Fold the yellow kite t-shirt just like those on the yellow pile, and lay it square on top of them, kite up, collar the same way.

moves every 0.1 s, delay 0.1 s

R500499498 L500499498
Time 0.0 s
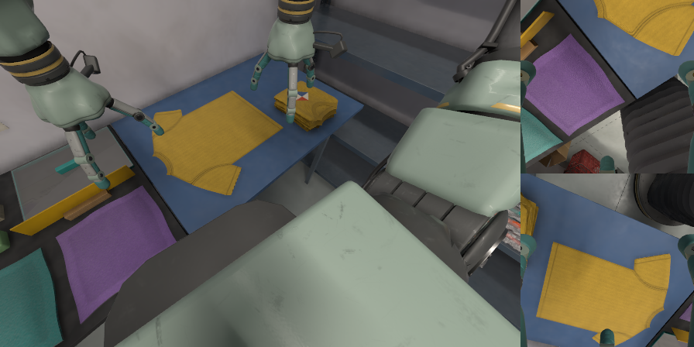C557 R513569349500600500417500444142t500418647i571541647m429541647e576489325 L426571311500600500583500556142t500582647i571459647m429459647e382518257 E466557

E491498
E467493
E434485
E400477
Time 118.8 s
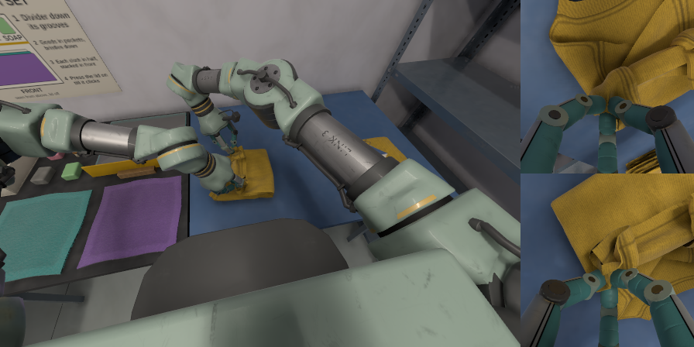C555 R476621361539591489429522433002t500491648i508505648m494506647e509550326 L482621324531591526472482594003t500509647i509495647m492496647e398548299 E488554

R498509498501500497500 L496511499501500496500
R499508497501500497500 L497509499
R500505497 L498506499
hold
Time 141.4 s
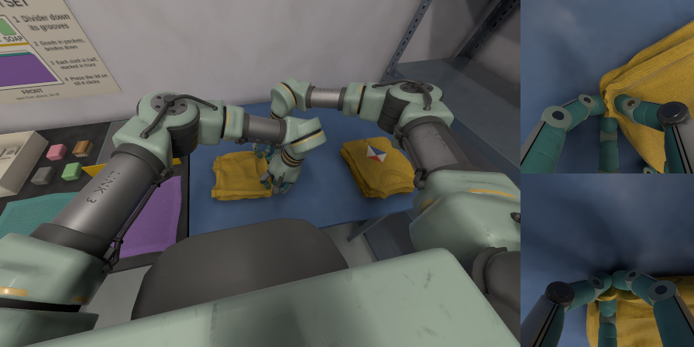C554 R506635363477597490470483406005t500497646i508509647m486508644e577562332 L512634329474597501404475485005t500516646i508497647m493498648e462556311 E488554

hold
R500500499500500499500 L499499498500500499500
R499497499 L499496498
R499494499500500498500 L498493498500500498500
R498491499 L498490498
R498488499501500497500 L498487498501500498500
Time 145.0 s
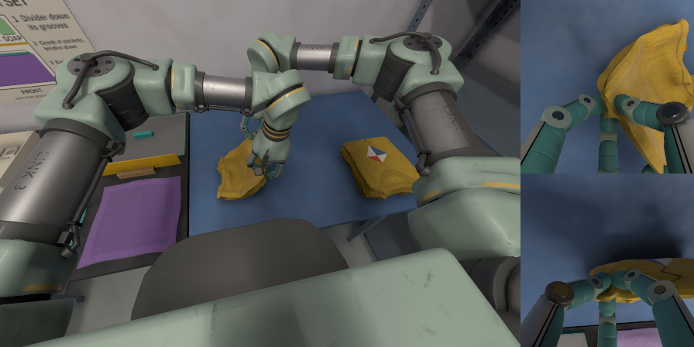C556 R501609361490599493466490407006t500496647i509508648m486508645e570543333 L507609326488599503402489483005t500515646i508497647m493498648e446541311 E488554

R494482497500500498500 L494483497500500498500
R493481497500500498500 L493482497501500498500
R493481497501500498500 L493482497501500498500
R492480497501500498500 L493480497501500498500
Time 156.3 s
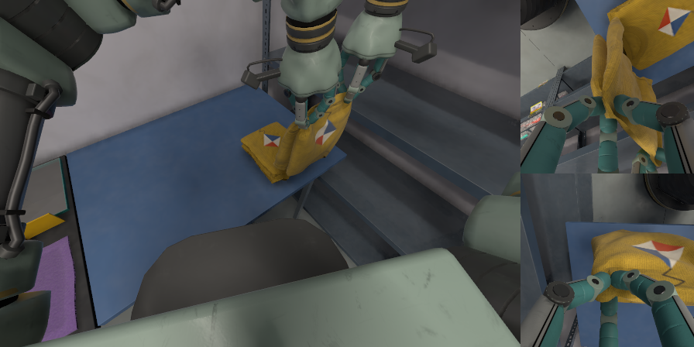C555 R547562343506600504401506489005t500496647i508508648m487510645e602515305 L519562323519597514440500580004t500515646i507497647m493497648e439514304 E488554

hold
hold
hold
hold
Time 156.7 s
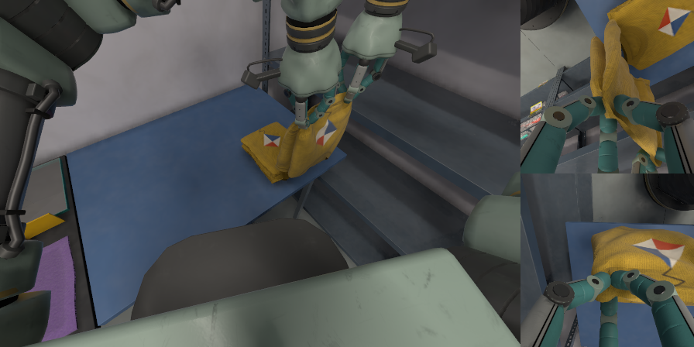C555 R547562343506600504401506489005t500496647i508508648m487510645e602515305 L519562323519597514440500580004t500515646i507497647m493497648e439514304 E488554

hold
hold
hold
hold
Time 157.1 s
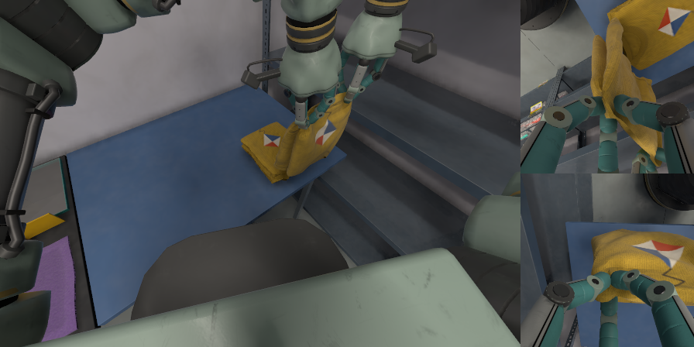C555 R547562343506600504401506489005t500496647i508508648m487510645e602515305 L519562323519597514440500580004t500515646i507497647m493497648e439514304 E488554

hold
hold
R501501497 L500500497
R502503496501500499500 L501503496501500499500
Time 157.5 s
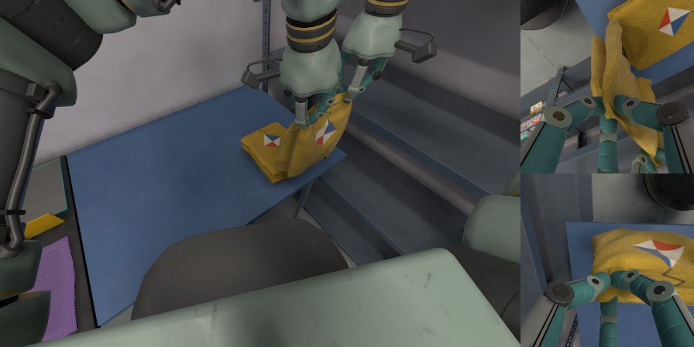C555 R547562343506600504401506489005t500496647i508508648m487510645e602515305 L519562323519597514440500580004t500515646i507497647m493497648e439514304 E488554

R503506495 L502505495
R503506494 L502506494501500498500
R503507494501500499500 L502507494
R503507493 L502508493501500498500
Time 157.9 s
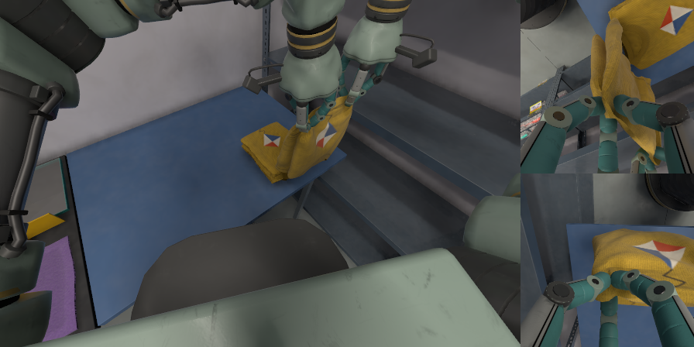C555 R548564342507600505401507489005t500496647i508508648m487510645e604516305 L520564322520597515440500580004t500515646i507497647m493497648e439515304 E488554

R503508493501500498500 L503509493502500498500
R503509493502500498500 L503509493
R503511494502500498500 L503510493
R502512494502500498500 L502511494501500498500
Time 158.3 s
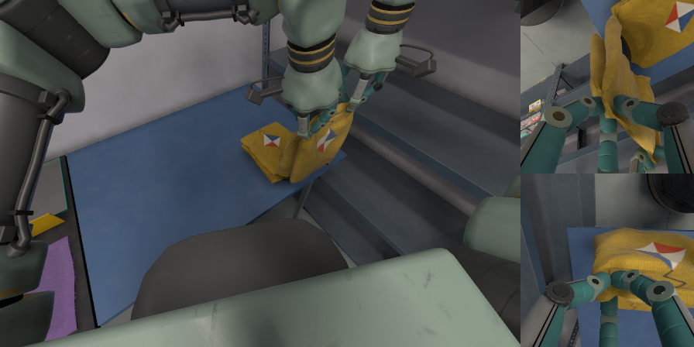C555 R549567341508599506401509489005t500496647i508508648m487510645e605517304 L521567320522596516440500580004t500515646i507497647m493497648e438517305 E488554

R502513495501500498500 L502513494501500498500
R501514495501500498500 L501515495502500498500
R501515496502500497500 L500516496502500498500
R500516497 L500516497
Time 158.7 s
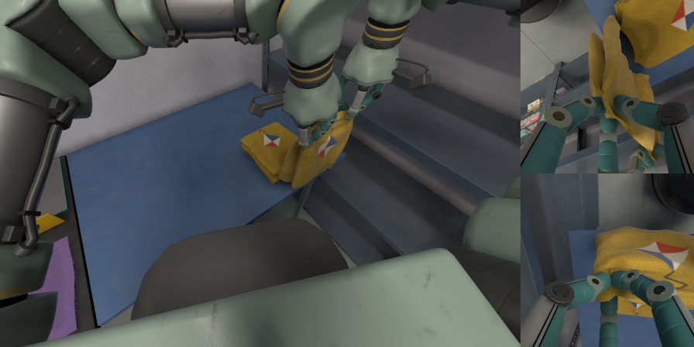C555 R550571339510599508401511489005t500496647i508508648m487510645e606520304 L522571319524596517440500580004t500515646i507497647m493497648e438521307 E488554

R499516499502500498500 L499516498501500498500
R498517500502500498500 L498516500
R497515502 L496515502501500499500
R495514504501500498500 L494514504
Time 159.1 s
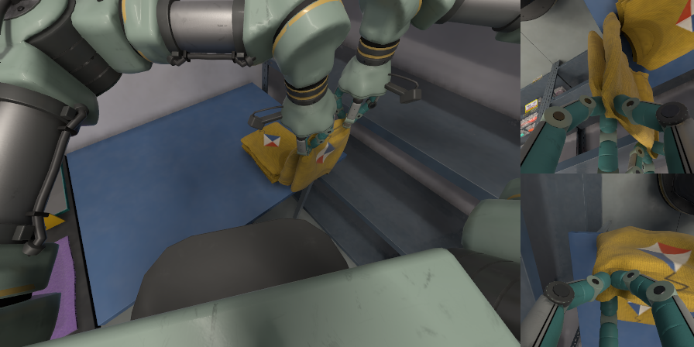C555 R550577339513599510402514489005t500496647i508508648m487510645e606522305 L522577319526595519440500580004t500515646i507497647m493497648e437525308 E488554

R493511506 L493511506
R492509508 L492509507
R491506510 L491506510
R490504512500500501500 L489504511
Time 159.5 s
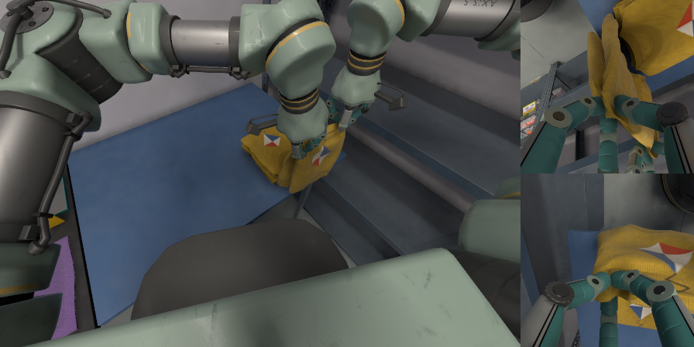C555 R549581341514598510402515489005t500496647i508508648m487510645e604524308 L521581320526595519440500580004t500515646i507497647m493497648e435528308 E488554

R489502513 L488502513
R488501514499500502500 L488501513499500501500
R488500515499500502500 L488500514
R488499515499500502500 L487499515
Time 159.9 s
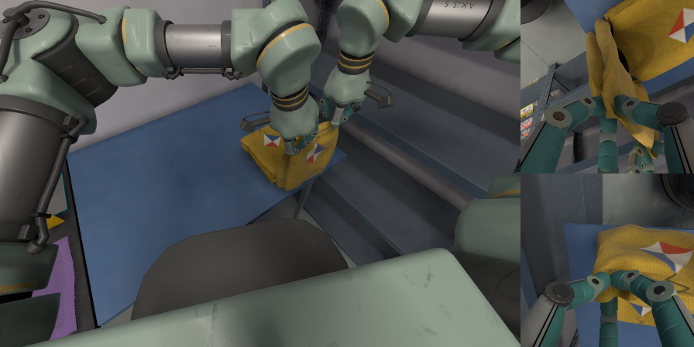C555 R546583346513599510402514489005t500496647i508508648m487510645e601525311 L518583325526595519440500580004t500515646i507497647m493497648e432529309 E488554

R488500515499500502500 L487500515499500501500
R487500514499500502500 L487500514499500502500
R488501514499500502500 L488502513
R489502513499500502500 L488502513499500502500
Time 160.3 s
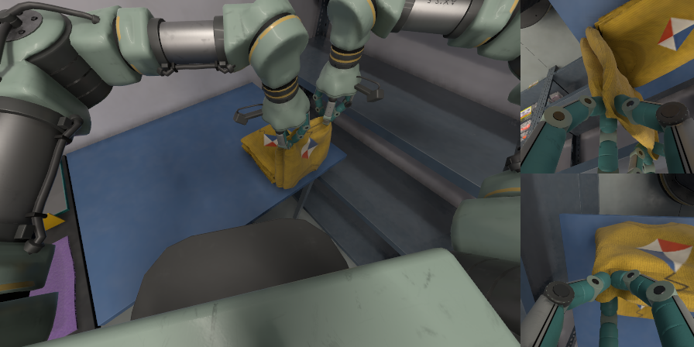C555 R542583351511599508401512489005t500496647i508508648m487510645e598525314 L514583330524595517440501580004t500515646i507497647m493497648e430530308 E488554

R490504512499500502500 L489504512
R490505511499500502500 L490505511499500502500
R490506510499500502500 L490506510
R491507510 L491506510499500502500
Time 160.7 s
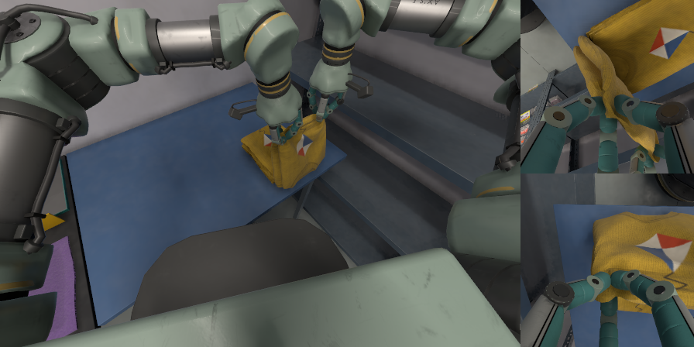C555 R539585355509599506401509489005t500496647i508508648m487510645e594526316 L511585334522596516440500580004t500515646i507497647m493497648e429530308 E488554

R492507509499501501500 L491507509
R492507509499501501500 L492507509
R493507507499500502500 L493507507499501501500
R493508507 L493507507
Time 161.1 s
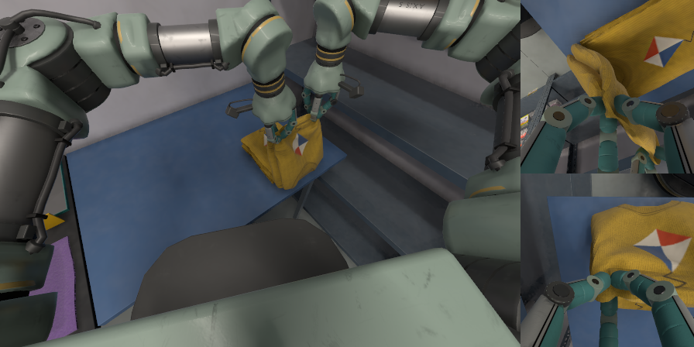C555 R536587359507600505401508489005t500496647i508508648m487510645e591528318 L508588338521597515440500580004t500515646i507497647m493497648e428532308 E488554

R494508506 L493508506499500501500
R494507506500500501500 L494508506500500502500
R494507505 L494507505
R495506505 L495506505500500501500
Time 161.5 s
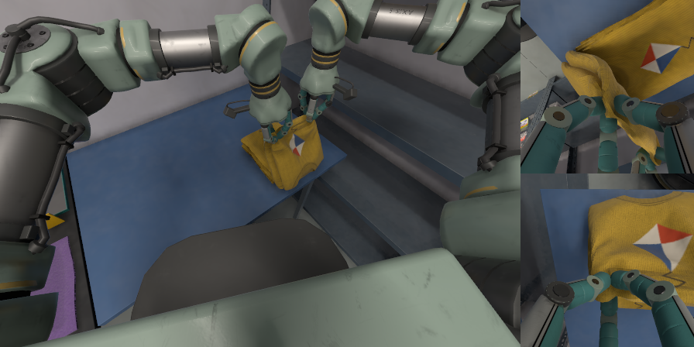C555 R534590361506600504401506489005t500496647i508508648m487510645e590530320 L506590340520597514441501581004t500515646i507497647m493497648e428533309 E488554

R495506504500500501500 L495506504
R496505504 L495505504499500501500
hold
L498501500
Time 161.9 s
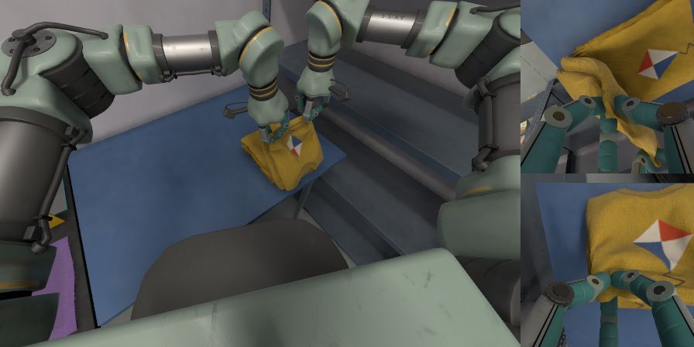C555 R533593363505600504401505489005t500496647i508508648m487510645e588532321 L505593342519597514441500580004t500515646i507497647m493497648e428534309 E488554

hold
R499498499500501500500
hold
hold
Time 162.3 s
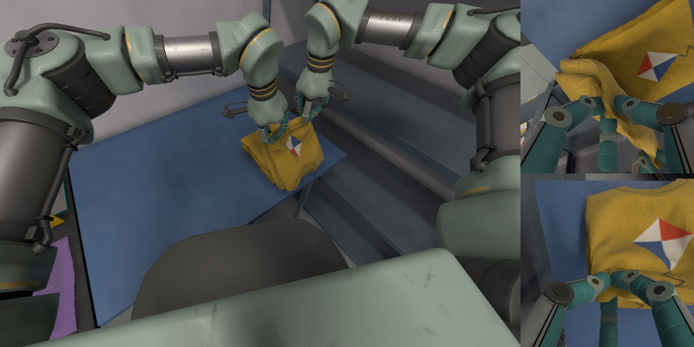C555 R532593363504600504401505489005t500496647i508508648m487510645e588532321 L504593343518598513441500580004t500515646i507497647m493497648e428535309 E488554

hold
hold
hold
hold
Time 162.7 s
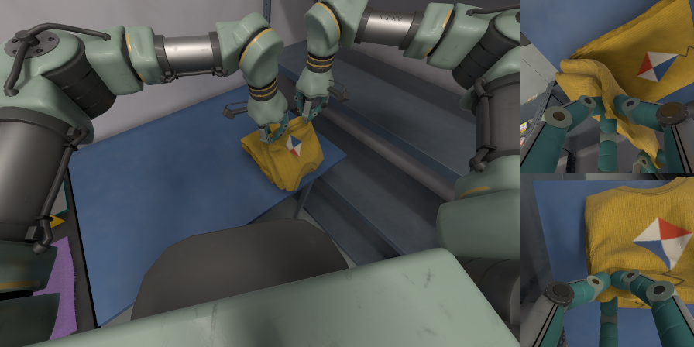C555 R532593363504600504401505490005t500496647i508508648m487510645e588532321 L504594343518598513441500580004t500515646i507497647m493497648e428535309 E488554

hold
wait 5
R499499499 L499499499
R498501501499500500500 L497500501
R497503503 L496502503500501500500
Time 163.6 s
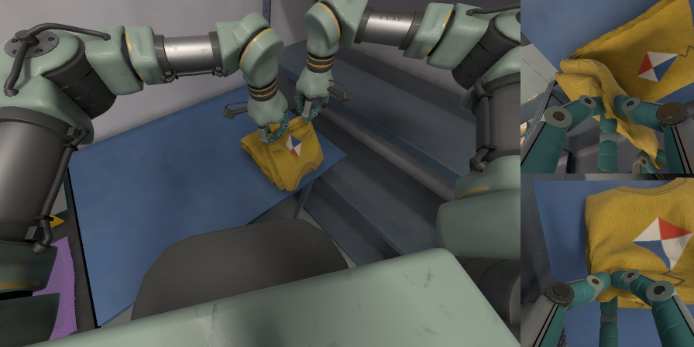C555 R532593363504600504401505490005t500496647i508508648m487510645e588532321 L504594343518598513441500580004t500515646i507497647m493497648e428535309 E488554

R496505505 L494504505
R494506506499500500500 L493506506
R493506507 L493507507500500501500
R493507507500500501500 L492507507
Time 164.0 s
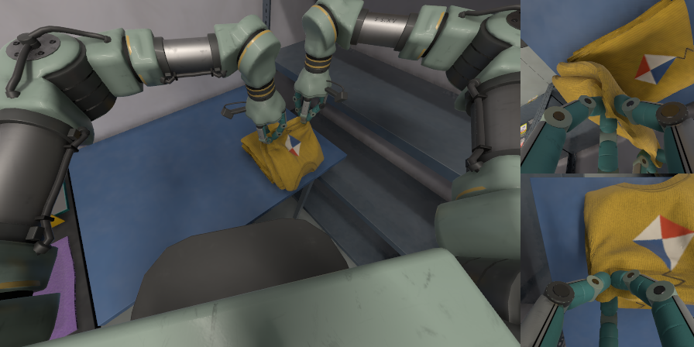C555 R531595365504600502401504490005t500496647i508508648m487510645e586533322 L503595344518598513441500581004t500515646i507497647m493497648e428536309 E488554

R492507508500500501500 L492507508500500501500
R492508509 L491508509499500501500
R491508510500500501500 L491509510
R491509511 L490509511499500501500
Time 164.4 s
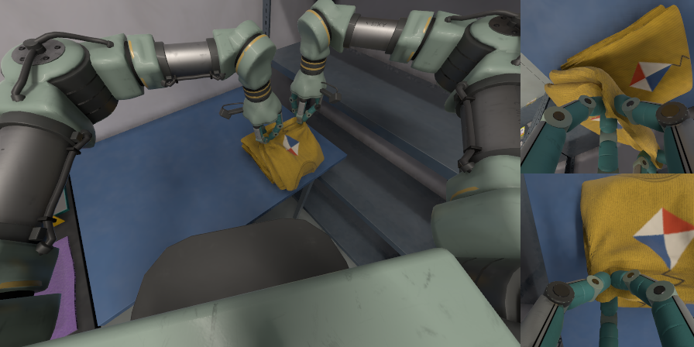C555 R529598368503600502401503490005t500496647i508508648m487510645e583535324 L501598347517598512441500581004t500515646i507497647m493497648e427537309 E488554

R490509511 L490509511
R490509511500500501500 L490509511500500501500
R490510512 L490509511500500502500
R490510512499500501500 L489509512
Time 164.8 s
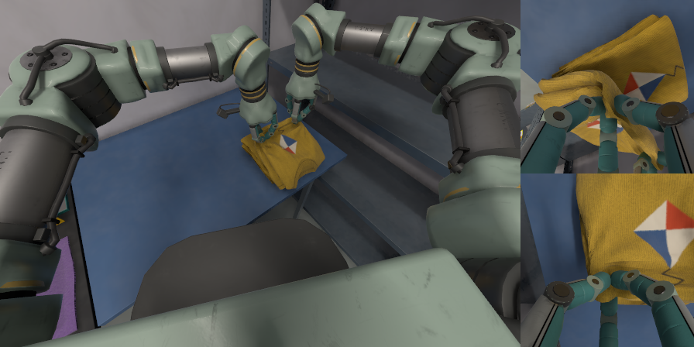C555 R527601371503600501401503490005t500496647i508508648m487510645e579537326 L498601351516598511441500581004t500515646i507497647m493497648e427539309 E488554

R489510512 L489509512499500502500
R489509512 L489509512
R489509512 L489509512
R490508512 L489509512500500501500
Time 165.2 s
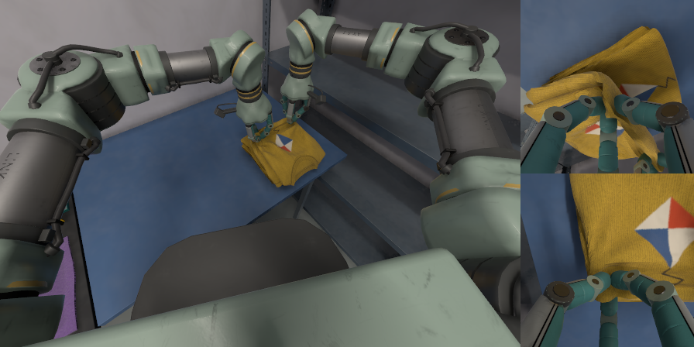C555 R523605376502600500401502490005t500496647i508508648m487510645e574540328 L495605355514598510441500581004t500515646i507497647m493497648e428541310 E488554

R490508512500500501500 L489508512
R490508512 L490508512500500501500
R490508511 L490507512499500501500
R490507511 L490507511
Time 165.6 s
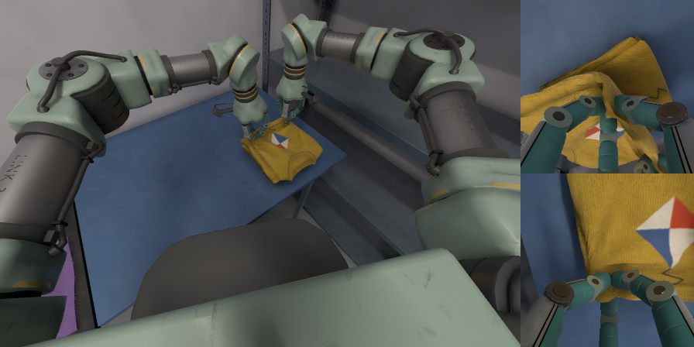C555 R520608380501600500401501489005t500496647i508508648m487510645e569542330 L492608360513599510441500581004t500515646i507497647m493497648e429543310 E488554

R491506510 L490506510
R491506509 L491506509500500501500
R492505508 L491505509
R492505508 L492505508
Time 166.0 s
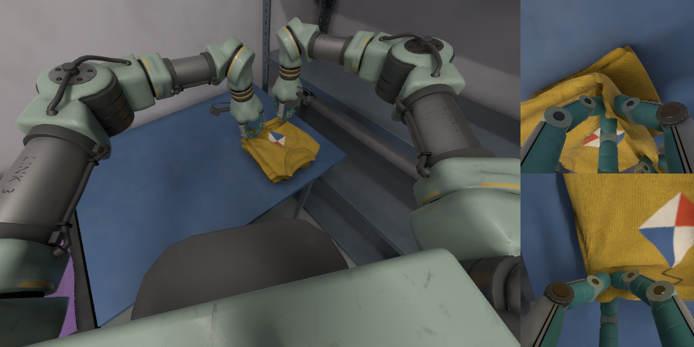C555 R517611384501600500401501489005t500496647i508508648m487510645e563544331 L489610364512599509441500581004t500515646i507497647m493497648e430545310 E488554

R493504507500501501500 L493504507
R494503506 L494504506
hold
R497500501 L497500501
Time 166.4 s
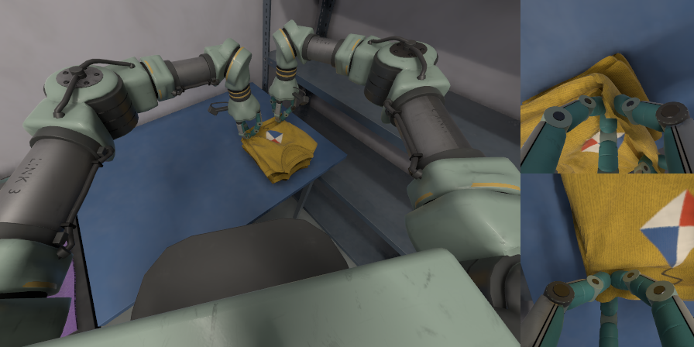C555 R515613387500600500400500490005t500496647i508508648m487510645e559546332 L487612367512599509441500581004t500515646i507497647m493497648e431546310 E488554

hold
hold
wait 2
R499499499501499500500 L498499499500500501500
R499500500 L497500500500500502500
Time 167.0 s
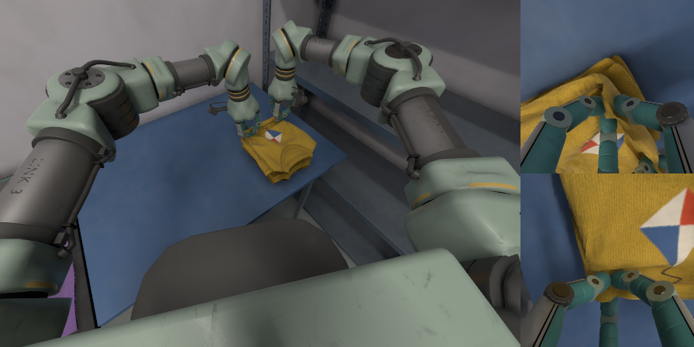C555 R515613388500600500400500490005t500496647i508508648m487510645e558546332 L486613367512599509441500581004t500515646i507497647m493497648e431546310 E488554

R498500501502499500500 L497501501
R498501501502499501500 L497502502501500502500
R497501502503500501500 L496502502502500502500
R497502502503500502500 L496503502502500503500
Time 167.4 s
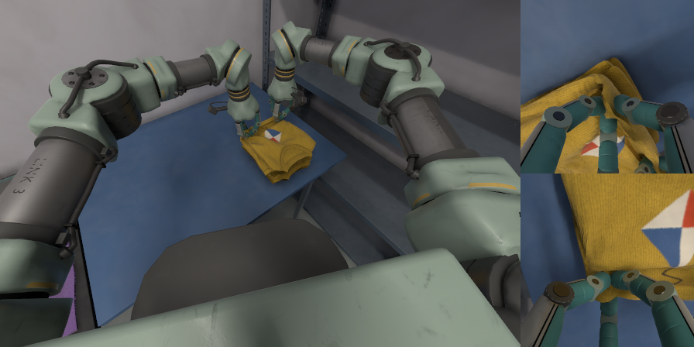C555 R514613389500600501401500489005t500496647i508508648m487510645e558547332 L486613368510599509441499581004t500515646i506497647m493497648e432546311 E488554

R496502502503500502500 L496503502502500503500
R496503502503500502500 L496503502502500503500
R496503503503500502500 L496503502503500503500
R497503503503500502500 L496503502503500503500
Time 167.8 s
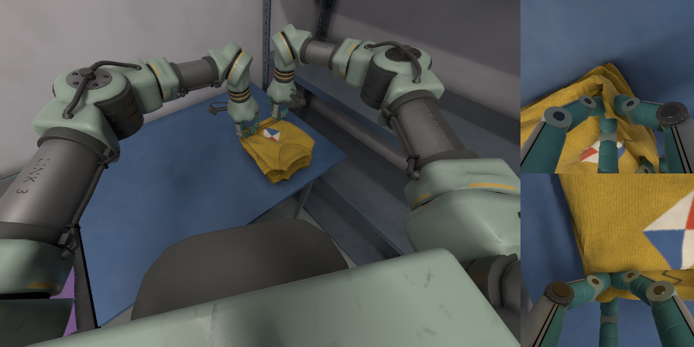C555 R513615390497600504401498489005t500496647i508508648m487510645e558548332 L485615369507599511441495581004t500515646i506497647m493497648e433547311 E488554

R497504502503500502500 L496504502503500503500
R497504502504500502500 L496504502503500503500
R497504501504500503500 L497504502503500503500
R497503502t500515492i482486487m512491493 L497504502503500503500
